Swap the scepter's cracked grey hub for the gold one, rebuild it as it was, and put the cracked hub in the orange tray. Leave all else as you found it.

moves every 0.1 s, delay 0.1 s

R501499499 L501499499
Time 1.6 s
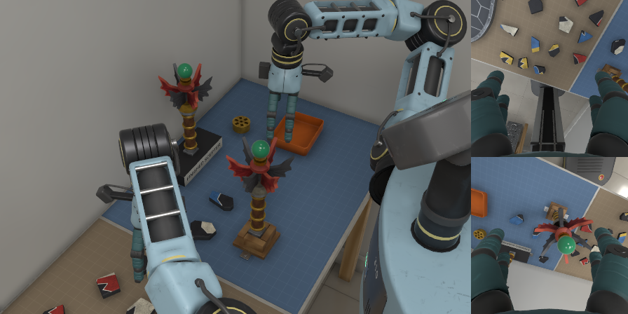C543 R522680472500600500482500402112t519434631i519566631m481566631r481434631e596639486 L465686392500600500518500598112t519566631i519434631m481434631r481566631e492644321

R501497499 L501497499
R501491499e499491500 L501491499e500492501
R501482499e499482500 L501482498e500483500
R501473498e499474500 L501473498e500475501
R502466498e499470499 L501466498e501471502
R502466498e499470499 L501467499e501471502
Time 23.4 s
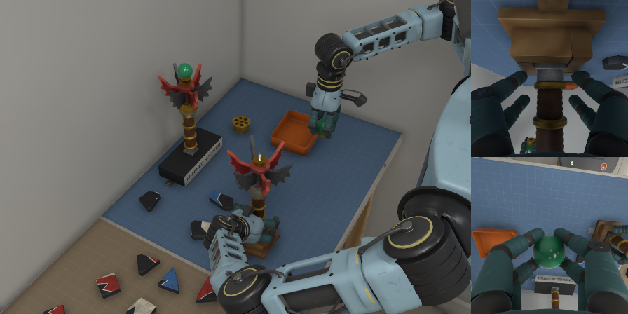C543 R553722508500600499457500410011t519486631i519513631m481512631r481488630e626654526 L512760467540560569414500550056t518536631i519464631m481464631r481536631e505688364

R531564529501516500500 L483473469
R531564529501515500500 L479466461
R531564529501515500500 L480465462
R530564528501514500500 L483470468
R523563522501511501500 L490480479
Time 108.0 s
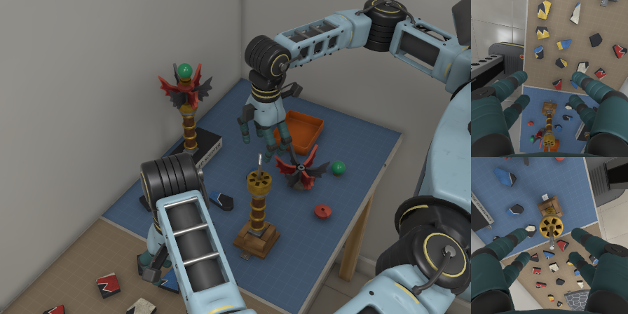C543 R513696469500600500561500421055t519464631i519535631m481535631r481464631e578648510 L475685375500600500407500537056t518536631i519464631m481464631r481536631e508643307

R537494553500439500500
R536497551500438499500
R533506547501437499500
R530516543501437499500
R526530537501437500500e537510510
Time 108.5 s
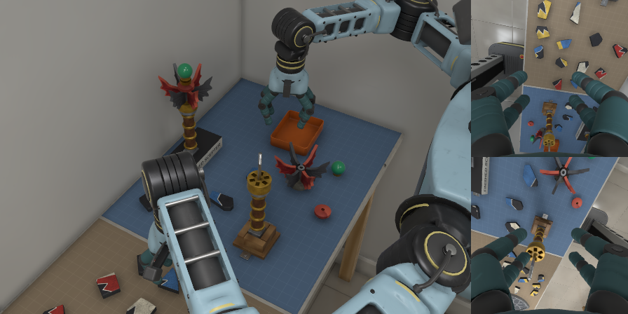C543 R528694490500600500600500499056t519464631i519535631m481535631r481464631e600650521 L475685375500600500407500537056t518536631i519464631m481464631r481536631e508643307

R524541533500437500500e532511507
R521549530500437500500e529513505
R521552528500438500500e524513503
R521552528501438500500
R522551529501438500500
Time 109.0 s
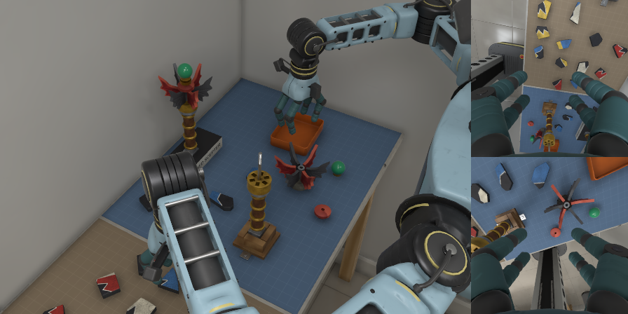C543 R537711503500600500567500574056t519464631i519536631m481535631r481464631e612654523 L475685375500600500407500537056t518536631i519464631m481464631r481536631e508643307

R524548533500437500500
R526545536500437500500
R527542539500437501500
R528541540500437501500
R528540539500438501500
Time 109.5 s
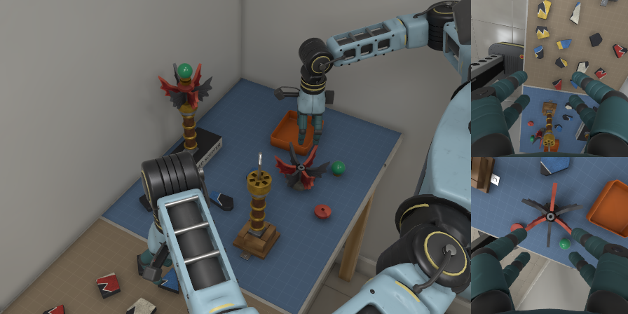C543 R545728515501600500497500600056t519464631i519536631m481535631r481464631e620657523 L475685375500600500407500537056t518536631i519464631m481464631r481536631e508643307

R526539536501441501500
R519535526501450501500
R512530516501461500500
R506520507501475500500
hold
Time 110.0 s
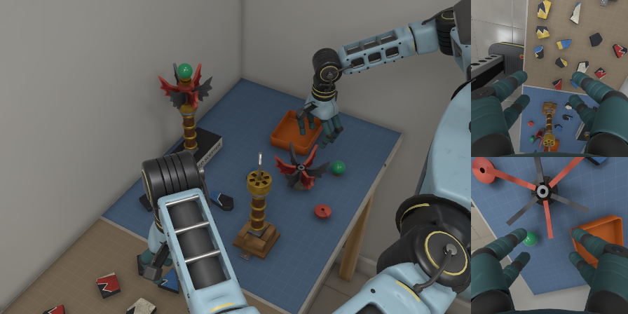C543 R554743528500600500431500572056t519464631i519536631m481535631r481464631e625660522 L476685375500600500407500537056t518536631i519464631m481464631r481536631e508643307

hold
hold
R501500499
hold
hold
hold
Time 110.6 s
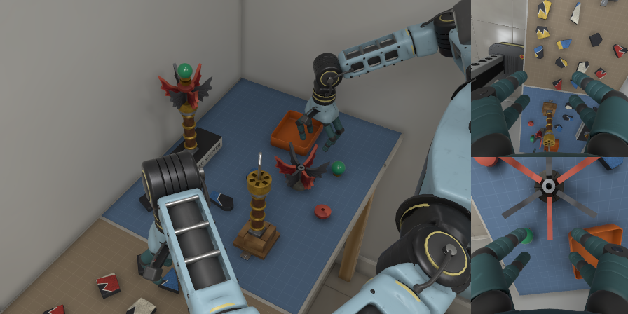C543 R554746528500600500423500563056t519464631i519536631m481535631r481464631e625661522 L475685375500600500407500537056t518536631i519464631m481464631r481536631e508643307

R500499499
hold
R500499498
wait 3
R501514501t500506500i500494500m500494500r500506500
R501527502t500512500i500488500m500488500r500512500e489508499
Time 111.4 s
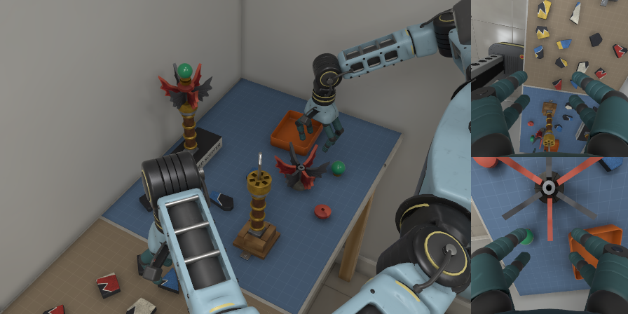C543 R554746528500600500423500564055t519464631i519535631m481535631r481464631e625661522 L475685375500600500407500537056t518536631i519464631m481464631r481536631e508643307

R502536501t500512500i500488500m500488500r500512500e485509499
R502534501500501500500t500512500i500488500m500488500r500512500e487511498
R501524500t500502500i500497500m500497500r500503500e489507499
Rt500504499i500493499m500493499r500507499e495505499
Rt500501500i500499500m500499500r500501500
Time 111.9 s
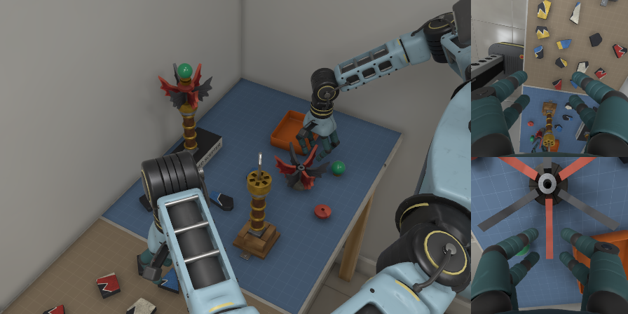C543 R554758529500600500423500564028t519478631i519522631m481522631r481478631e621664522 L475685375500600500407500537056t518536631i519464631m481464631r481536631e508643307

Rt500505499i500494499m500494499r500506499
Rt500503500i500498500m500498500r500502500
Ri500496499m500497499r500504499
Rt500503501i500496501m500497501r500504501
Rt500503501
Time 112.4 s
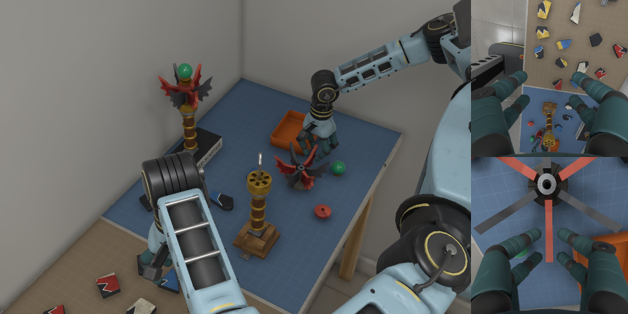C543 R554758529500600500423500564019t519482631i519517630m481517630r481483630e620665522 L475685375500600500407500537056t518536631i519464631m481464631r481536631e508643307

Rt500504501i500497501m500497501r500503501
Rt500505500i500495500m500496500r500505500
Rt500506500i500494500m500495500r500506500
Rt500506500i500494500m500495500r500506500
Rt500506500i500495500m500495500r500505500
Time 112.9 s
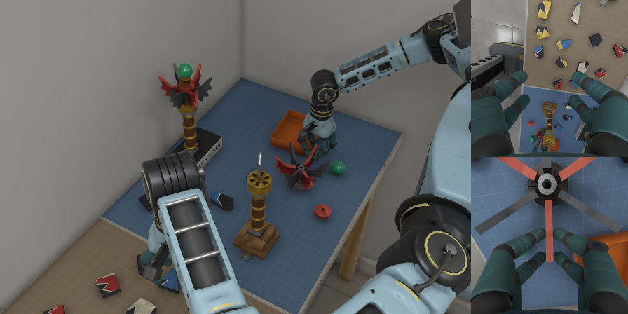C543 R554758529500600500423500564006t519489632i519511631m481512631r481489631e620665522 L475685375500600500407500537056t518536631i519464631m481464631r481536631e508643307

Rt500500499i500500499m500495500r500506500
R501500499m500495500
Rt500502499i500497499m500497500r500501500
Rt500507498i500492497m500496497r500505497
Rt500510497i500487496m500491495r500510495
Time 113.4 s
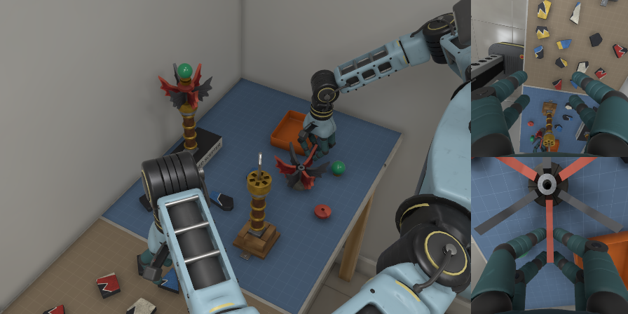C543 R554759529500600500423500564004t519491631i519511631m481507631r481494632e620665522 L475685375500600500407500537056t518536631i519464631m481464631r481536631e508643307

R501498500t500511495i500484493m500488493r500513493
R501488500t500510496m500489495
R501475500m500489495
R501460499
R501448499
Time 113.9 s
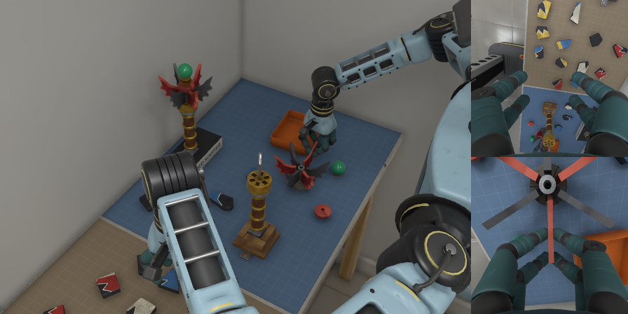C543 R554754529500600500423500564001t519493631i519509631m481507630r481495630e621664522 L475685375500600500407500537056t518536631i519464631m481464631r481536631e508643307

R501437499
R499430498499499500500
R493430488499496500500
R485434477500493499500
R479438467500491499500
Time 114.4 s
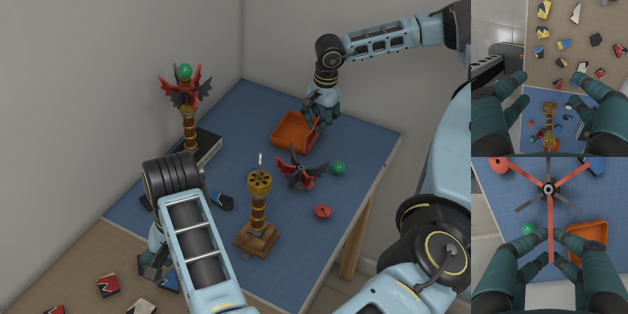C543 R552727526499600500421499562000t519493631i519509631m481507630r481495630e628656523 L476685375500600500407500537056t518536631i519464631m481464631r481536631e508643307

R476439462500489499500
R475440461500489499500e474485503
R475440460500489500500
R476440461500489500500
R476440460499489500500
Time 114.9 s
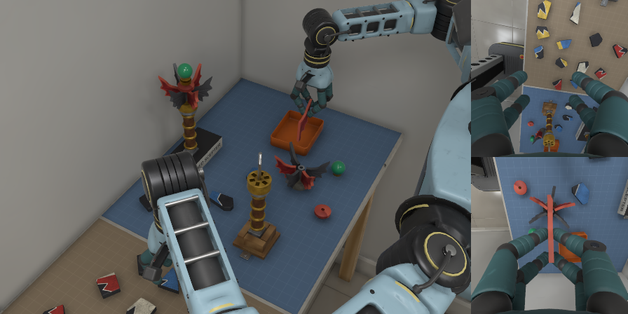C543 R543706513500600500414499551000t519493631i519509631m481507630r481495630e621652523 L475685375500600500407500537056t518536631i519464631m481464631r481536631e508643307

R476441461499489499500
R475443461499488499500
R469450459500488500500
R461460457500488500500
R453477456500488500500
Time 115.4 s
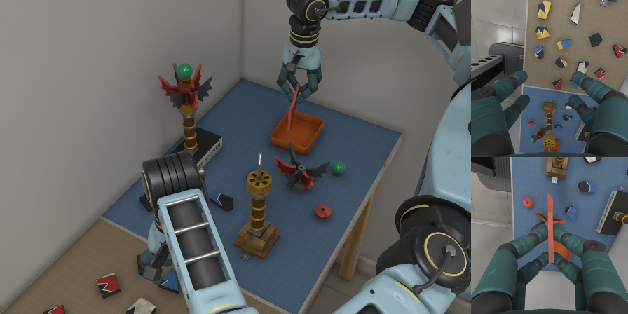C543 R531683496500600500407500536000t519493631i519509631m481507630r481495630e601643521 L475685375500600500407500537056t518536631i519464631m481464631r481536631e508643307

R449494458500489500500
R461519469500492500500
R477540482
R492548492
R499547497e499518501
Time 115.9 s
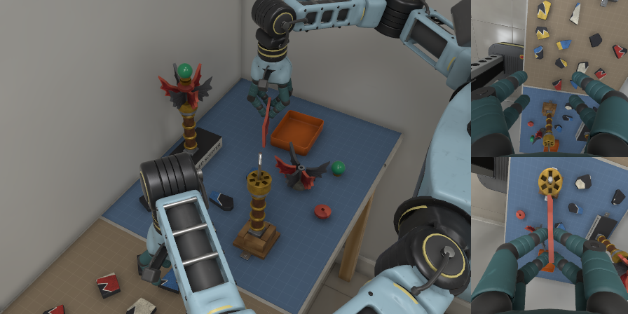C543 R516687485501600500404501526000t519493631i519510631m481507630r481495630e586643515 L475685375500600500407500537056t518536631i519464631m481464631r481536631e508643307

R501539497e501512501
R501532496e499510500
R501522496
hold
R501504499
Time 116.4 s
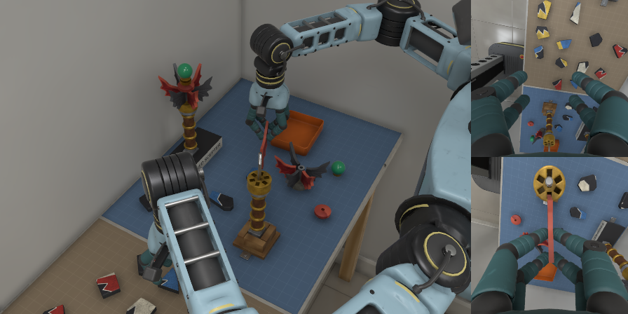C543 R516701483501600500403501526000t519493631i519510631m481507630r481495630e585649515 L475685375500600500407500537056t518536631i519464631m481464631r481536631e508643307

hold
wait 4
R502500501
hold
hold
hold
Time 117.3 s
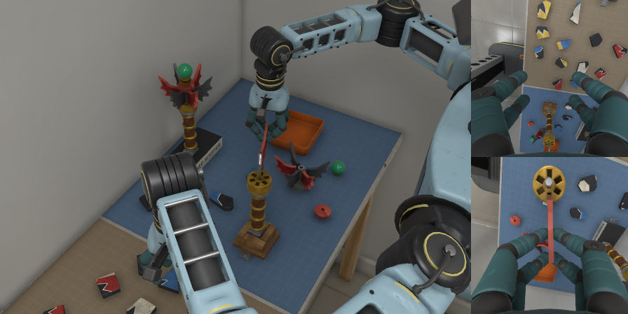C543 R516701484501600500403501526000t519493631i519510631m481507630r481495630e586649515 L475685375500600500407500537056t518536631i519464631m481464631r481536631e508643307

hold
R502503499500501501500
R502507498500502501500
R502513498
R502516498
R502518499
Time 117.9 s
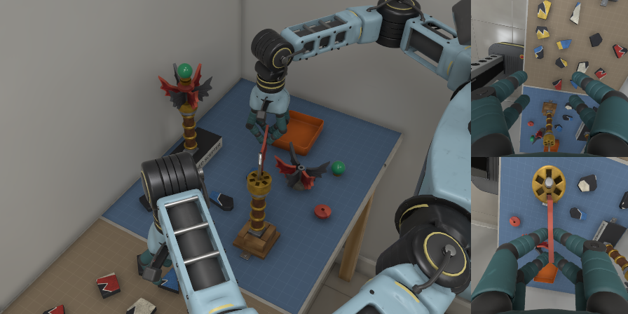C543 R516703483500600500404500527000t519493631i519510631m481507630r481495630e586650515 L475685375500600500407500537056t518536631i519464631m481464631r481536631e508643307

R502518500
R502513500
hold
hold
R501501500
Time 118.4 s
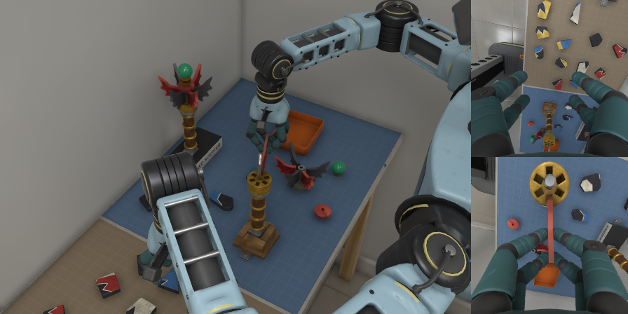C543 R516709483500600500404500528000t519493631i519510631m481507630r481495630e586653515 L475685375500600500407500537056t518536631i519464631m481464631r481536631e508643307

hold
hold
Rt500506498i500488495m500492496r500508496
R501499500t500502500i500496499m500497499r500503499
Rt500499500i500501500m500501500r500499500
R501497500t500497499i500503500m500503500r500497500
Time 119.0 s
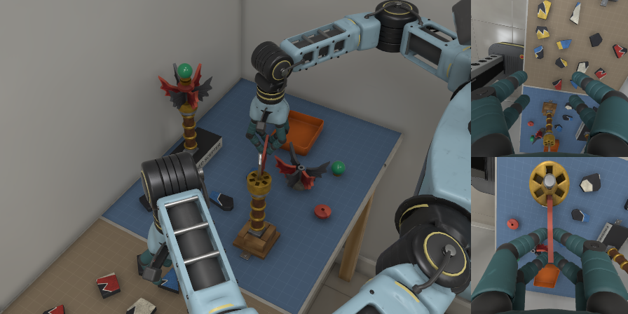C543 R516710483500600500404500528002t519492632i519510632m481507630r481494631e586653515 L475685375500600500407500537056t518536631i519464631m481464631r481536631e508643307

R501490500t500495500i500505500m500505500r500495500
R502480500t500490499i500509499m500509500r500489500
R502465500t500492500i500507499
R503456502500503500500t500495500i500503499
R510461510500519500500t500499500
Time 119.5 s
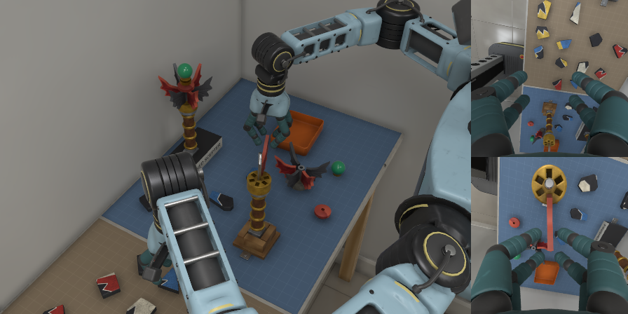C543 R516701483500600500404500528021t519482631i519519631m481516631r481484631e586649515 L475685375500600500407500537056t518536631i519464631m481464631r481536631e508643307

R519472520499537500500m500502500
R526484527499552500500
R529491530499559500500
R526499528500562499500
R522508524500563499500e526499509
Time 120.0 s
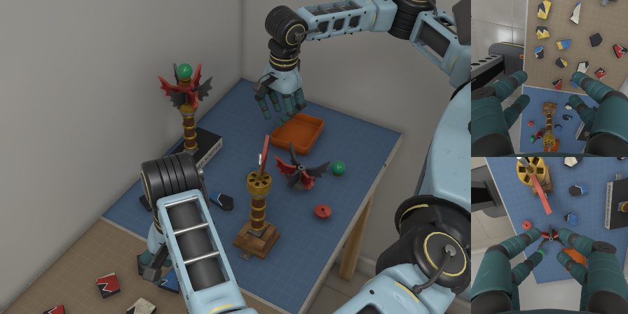C543 R523694491499600499433500574020t519482631i519518631m481518631r481482631e594647519 L475685375500600500407500537056t518536631i519464631m481464631r481536631e508643307

R516519518500563499500e518503506
R512529514500563500500
R508536510500563500500
R507540508500563500500
R506542507500563500500
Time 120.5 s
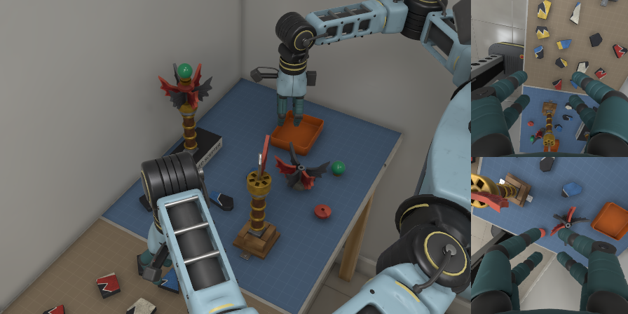C543 R529703497500600500512500599020t519482631i519518631m481518631r481482631e602649521 L475685375500600500407500537056t518536631i519464631m481464631r481536631e508643307

R506543507500563500500
R505543506500563500500
R504543505501563500500
R503543503501563500500
R503543501500563500500
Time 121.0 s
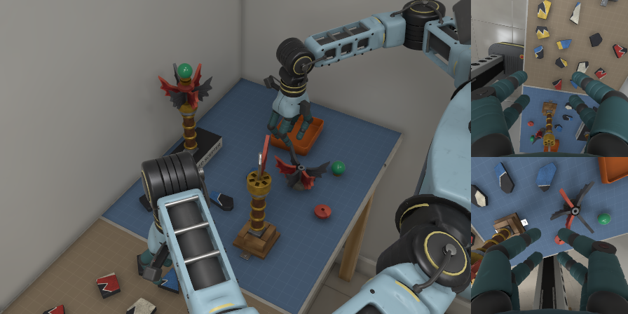C543 R530720500500600500583500556020t519482631i519518631m481518631r481482631e604655521 L475685375500600500407500537056t518536631i519464631m481464631r481536631e508643307

R502543501500563500500e496515497
R502543500500563500500
R501543500501562500500
R501541500501560501500
R501535500501551501500
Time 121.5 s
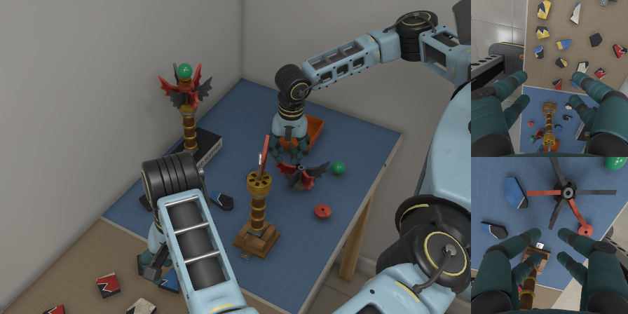C543 R530737500501600500597499475020t519482631i519518631m481518631r481482631e602662520 L475685375500600500407500537056t518536631i519464631m481464631r481536631e508643307

R502527500500540501500
R502516500500525500500
R501508499
hold
hold
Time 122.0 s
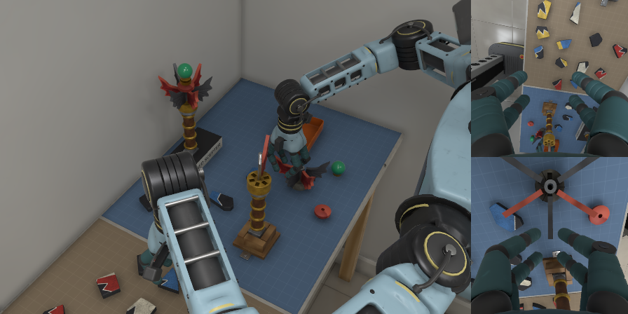C543 R531746500501600500577500436020t519482631i519518631m481518631r481482631e601667519 L475685375500600500407500537056t518536631i519464631m481464631r481536631e508643307

hold
hold
R502514500
R503527500500500501500
R503536500
R502534500
